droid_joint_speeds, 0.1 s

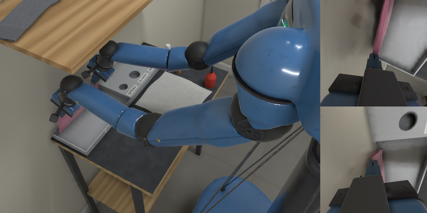R joints -16 43 49 -9 -63 110, 759 -52 901, 49 -1 -87, -87 2 -49, 3. L joints -6 39 56 -3 -65 -85, 764 150 901, 49 -1 -87, -87 2 -49, 2. Torso joints 703. Base. Camera 65 608 1794, 33 -56 -76, -88 -48 -2

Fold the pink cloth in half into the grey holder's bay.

[-0.07, -0.39, 0.35, -0.04, 0.02, 0.08, 0.96, -0.02, -0.38, 0.32, -0.01, 0.05, 0.02, 0.96, 0.000, 0.000, 0.000, 0.00]
